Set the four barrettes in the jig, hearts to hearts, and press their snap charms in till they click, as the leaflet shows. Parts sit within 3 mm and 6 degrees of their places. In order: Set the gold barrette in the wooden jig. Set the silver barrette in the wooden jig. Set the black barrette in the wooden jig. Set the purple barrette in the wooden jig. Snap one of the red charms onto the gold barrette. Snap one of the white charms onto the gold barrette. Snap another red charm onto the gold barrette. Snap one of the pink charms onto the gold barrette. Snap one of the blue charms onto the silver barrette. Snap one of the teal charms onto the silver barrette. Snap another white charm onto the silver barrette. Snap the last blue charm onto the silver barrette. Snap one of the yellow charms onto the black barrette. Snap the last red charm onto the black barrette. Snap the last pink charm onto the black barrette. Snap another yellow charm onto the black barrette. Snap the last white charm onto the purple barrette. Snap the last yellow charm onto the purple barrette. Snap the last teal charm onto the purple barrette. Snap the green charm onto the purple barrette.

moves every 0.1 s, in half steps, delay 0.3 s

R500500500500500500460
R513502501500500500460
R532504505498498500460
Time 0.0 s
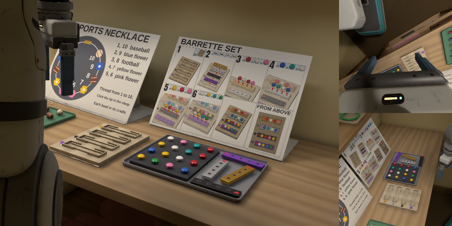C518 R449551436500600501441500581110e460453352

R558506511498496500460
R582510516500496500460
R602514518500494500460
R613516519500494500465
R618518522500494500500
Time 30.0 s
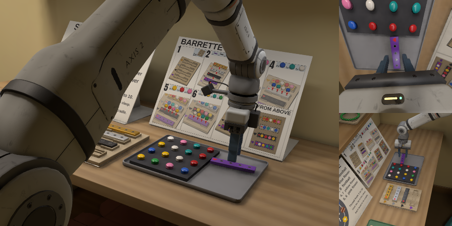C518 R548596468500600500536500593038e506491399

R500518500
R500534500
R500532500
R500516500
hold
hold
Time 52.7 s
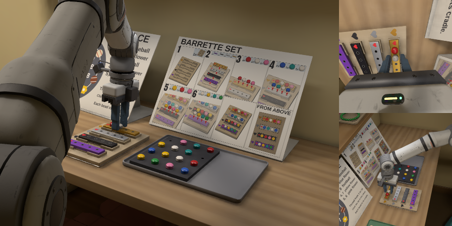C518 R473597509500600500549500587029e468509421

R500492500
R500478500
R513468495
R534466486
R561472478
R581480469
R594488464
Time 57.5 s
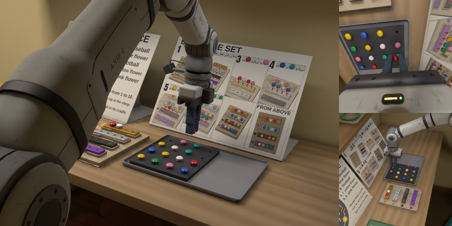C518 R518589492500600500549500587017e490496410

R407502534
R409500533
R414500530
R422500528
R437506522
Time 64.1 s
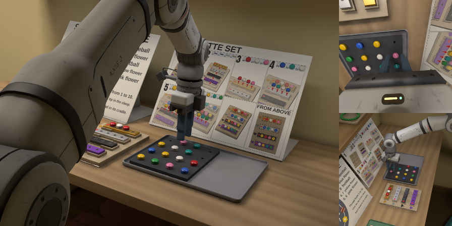C518 R519597496500600500549500587029e491503414

hold
R500502500
hold
hold
R500498498500500500471
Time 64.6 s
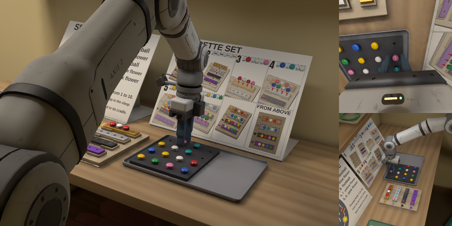C518 R519600496500600500549500587029e491505415

hold
R500500500
hold
hold
hold
R500498500
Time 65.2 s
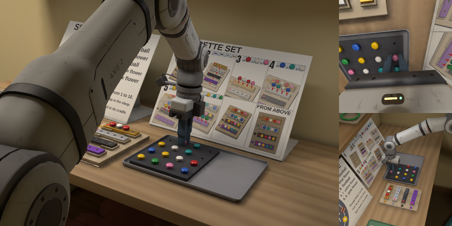C518 R519600496500600500549500587016e491505415

R500488500
R498476500
R481460504
R459454509
R438458514
R425470515
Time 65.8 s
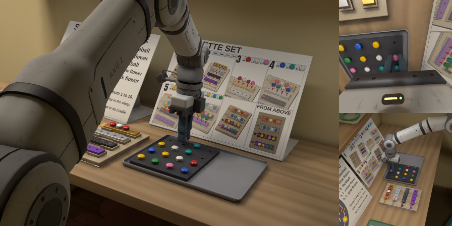C518 R517595496500600500549500587016e490502414

R416482517
R414488518
R420494518
R428500516
R443506513
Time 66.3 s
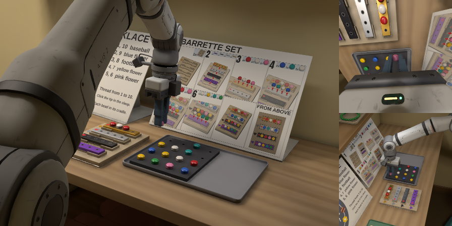C518 R497588500500600500549500587016e480498414

R459510509
R479514505
R488516503
R496514499
R500508498
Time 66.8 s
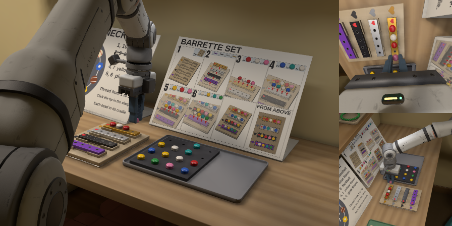C518 R484590503500600500549500587016e474500416

R502504500
hold
hold
hold
R500508500
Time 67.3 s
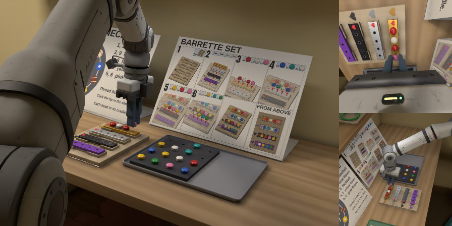C518 R484592503500600500549500587016e473501417

R500514500
R502518500
R502516500
R500516500
R498518500
R500520500
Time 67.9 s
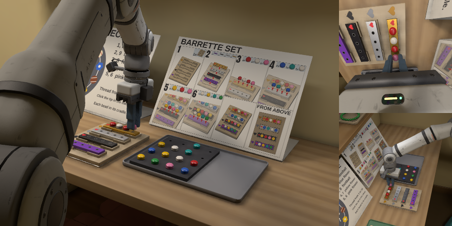C518 R484595503500600500549500587016e474502417

R500526500
R500528500
R500526500
R500512500
R500502500
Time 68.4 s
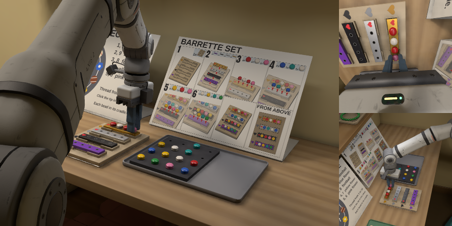C518 R484596503500600501549499587016e474503418

R500498500
hold
hold
R500498500500500500513
hold
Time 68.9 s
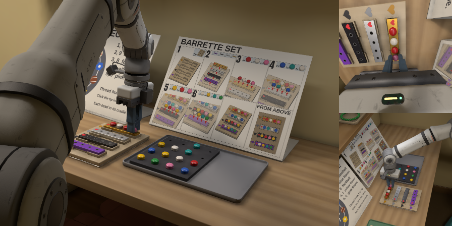C518 R484596503500600500549500587016e474503418

hold
hold
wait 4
R500492498
R500478498
R506470490
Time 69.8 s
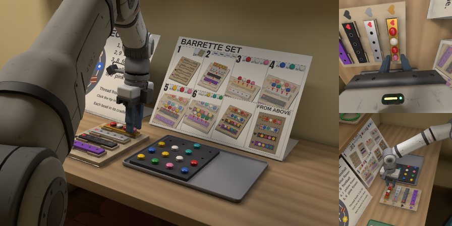C518 R484596503500600500549500587029e474503418

R514470472
R528476451
R536480434
R541492427
R541506427
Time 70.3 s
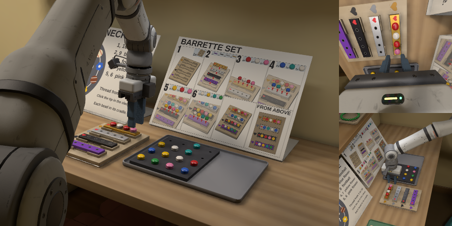C518 R488589496500600500549500587029e475495413

R535518437
R526524453
R518524469
R509520484
R503516493
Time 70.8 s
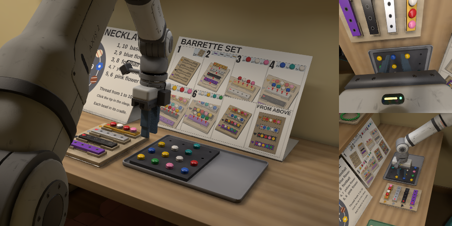C518 R496592481500600500549500587029e480484404

R500512498
R500506500
hold
hold
R500512500
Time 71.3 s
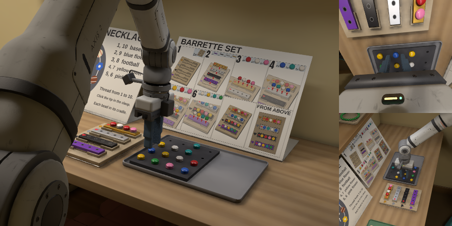C518 R498596479500600500549500587029e480485404

R500524500
R500522500
R500512500
R500504500
hold
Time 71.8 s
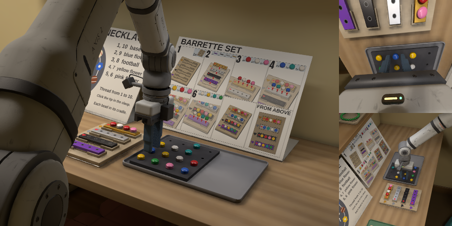C518 R498599479500600500549500587029e481486405

hold
hold
R500500500500500500471
hold
hold
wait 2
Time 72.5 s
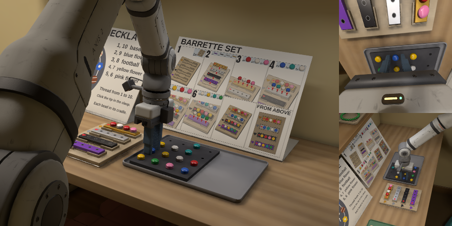C518 R498600479500600500549500587026e481487405

hold
R500492500
R500482500
R489468507
R471456517
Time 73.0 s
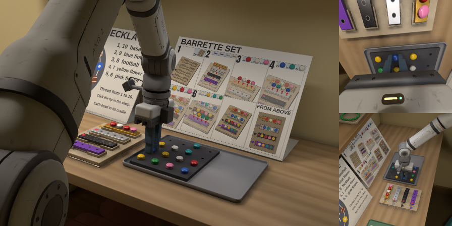C518 R498600479500600500549500587016e481487405

R447454530
R430462543
R419476549
R415488552
R417494552
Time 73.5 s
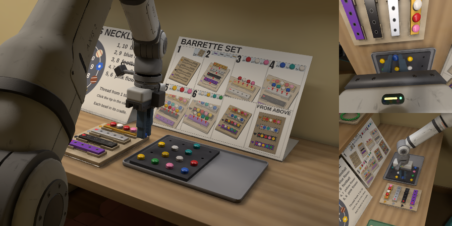C518 R488590485500600500549500587016e475485405

R423496548
R435502539
R451508530
R468512520
R484516510
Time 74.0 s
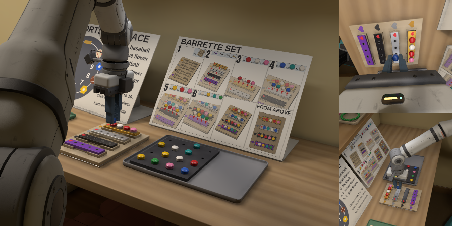C518 R467588497500600500549500587016e465493412

R493516504
R498512500
R500506500
hold
hold
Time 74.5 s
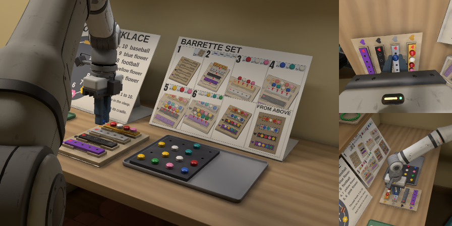C518 R462592500500600500549500587016e463497414

hold
R500508500
R498516500
R498518500
R500516500
R500518500
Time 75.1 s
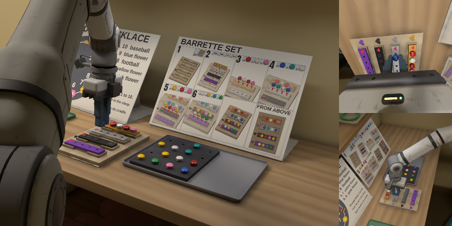C518 R462594500500600500549500587016e463498415

R500520500
R500518500
R500524500
hold
R500522500
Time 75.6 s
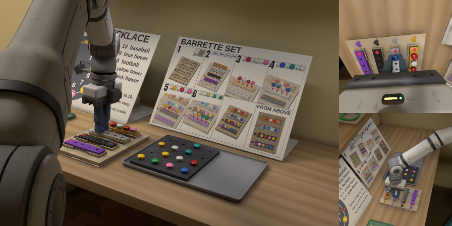C518 R462596500500600500549500587016e463499416

R500512500
R500500500
R500498500
R500496500
hold
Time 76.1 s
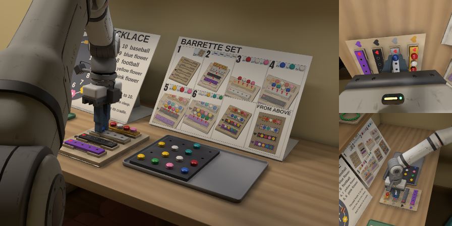C518 R462596500500600500549500587016e463499416

hold
hold
R500500500500500500513
R500502500
hold
R500500500
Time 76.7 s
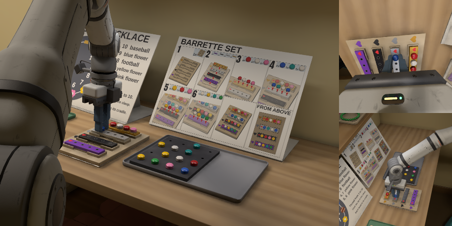C518 R462596500500600500549500587019e463499416

R500486500
R504472499
R521466491
R544470484
R568476476
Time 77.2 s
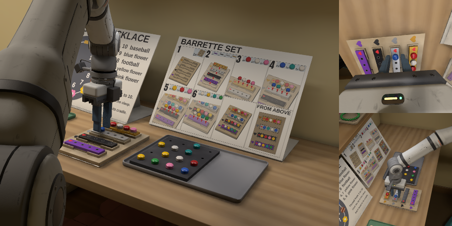C518 R463593500500600500549500587029e463498415

R584484471
R591490467
R593494466
R595496466
R595500466
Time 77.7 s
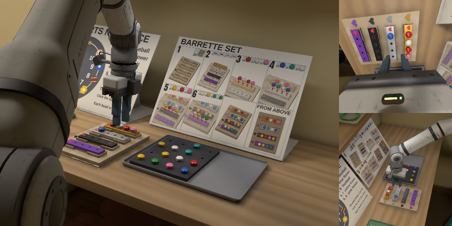C518 R481588494500600500549500587029e472491410

R595502466
R593506466
R587510470
R580516472
R563522478
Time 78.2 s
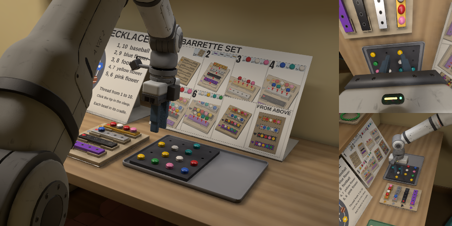C518 R506588485499600500549500587029e484488405

R544524484
R524522490
R511518495
R504512499
R500508500
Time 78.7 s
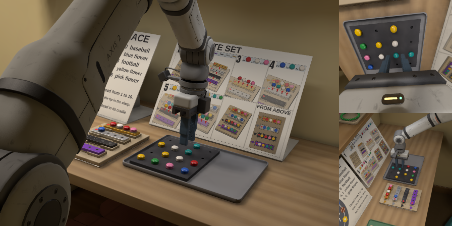C518 R521594480500600500549500587029e492490404

R500504500
hold
hold
hold
R500512500
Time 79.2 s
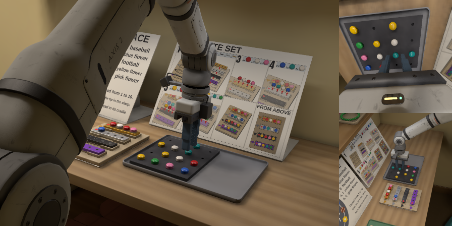C518 R521596480500600500549500587029e492491405

R500524500
R500522500
R500512500
hold
hold
hold
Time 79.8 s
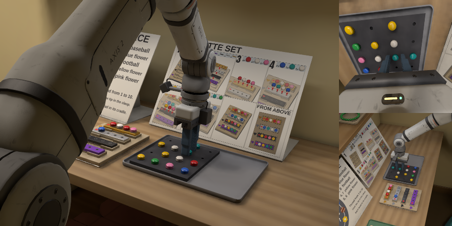C518 R521600480500600500549500587029e493492406

R500498500500500500471
hold
R500500500
hold
hold
hold
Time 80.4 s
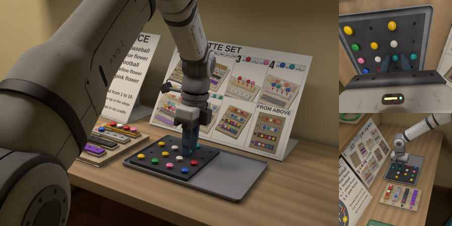C518 R521600480500600500549500587017e493493406

R500498500
R500488500
R496476501
R477460507
R452452515
R425458523
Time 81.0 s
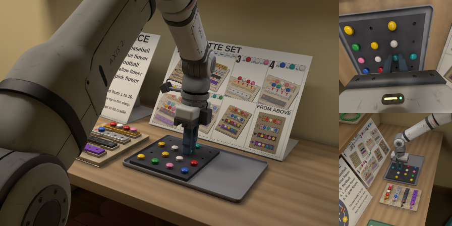C518 R521598480500600500549500587016e492491406

R406470530
R397482534
R395488534
R395494534
R397498534
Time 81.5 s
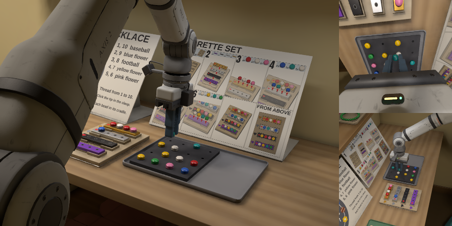C518 R504589485500600500549500587016e482488406

R403500532
R413500530
R431506522
R450512515
R471514509
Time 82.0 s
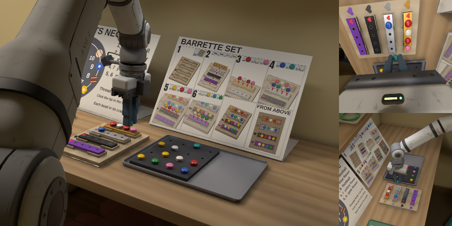C518 R475588495500600500549500587016e469491410

R486516503
R496514501
R500508500
hold
R502500500
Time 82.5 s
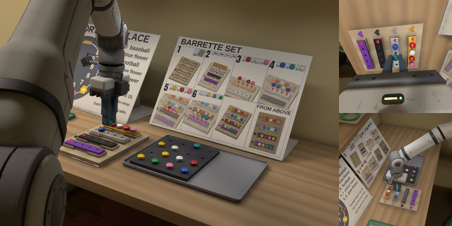C518 R467591497500600500549500587016e465494413

hold
R500500500
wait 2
R500508500
R500516500
R500518500
R500516500
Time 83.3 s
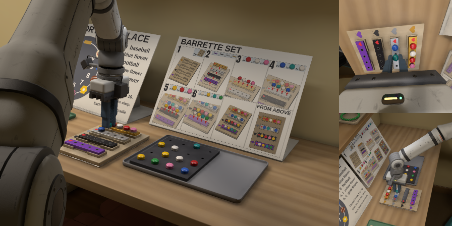C518 R467592497500600500549500587016e465495413

R500518500
R500520500
R502518500
R502524500
hold
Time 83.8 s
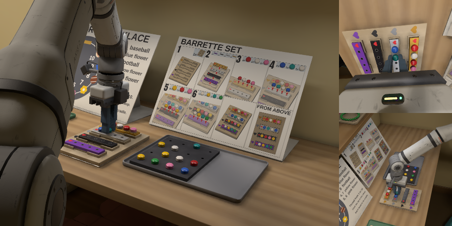C518 R467596497500600500549500587016e465496414

R502522500
R502510500
R502500498
R502496498
hold
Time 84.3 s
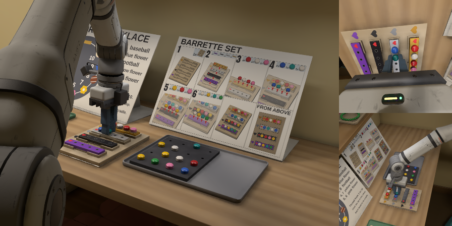C518 R467597497500600500549500587016e465496414

hold
R502498500
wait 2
R502498500500500498513
hold
R500500500
hold
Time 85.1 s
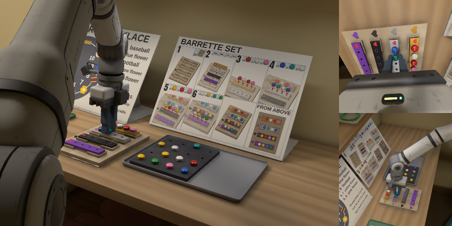C518 R467596497500600500549500587020e465496414

hold
hold
R500492500
R500478500
R511468495
R529468491
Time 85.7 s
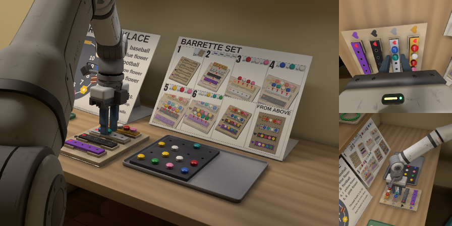C518 R467596497500600500549500587029e465496414

R552474484
R571482480
R583488477
R587492476
R586498474
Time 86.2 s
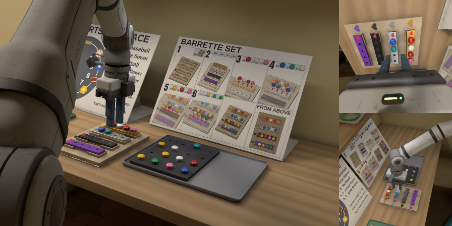C518 R478589494500600500549500587029e470491410

R586502474
R585508477
R579514478
R565520481
R548522485
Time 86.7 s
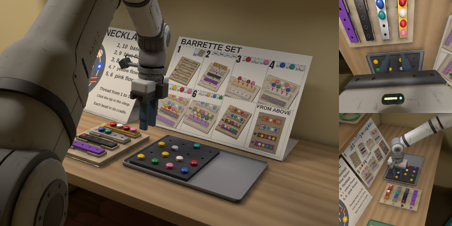C518 R498588489500600500549500587029e481489407

R531522491
R517522494
R508516498
R502510500
R500504500
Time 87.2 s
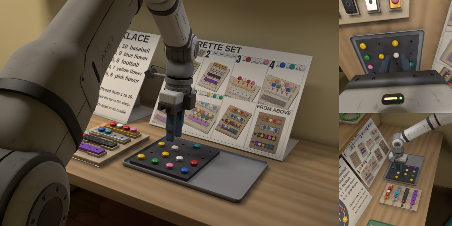C518 R512594485500600500549500587029e488491407

hold
hold
R498500500
hold
hold
R500512500
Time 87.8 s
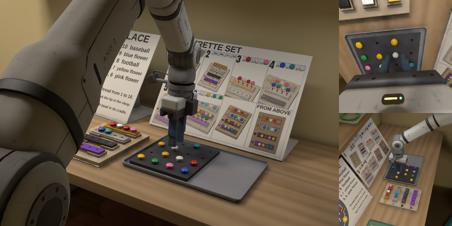C518 R513596485500600500549500587029e488492408

R498522500
R498522500
R500514500
hold
hold
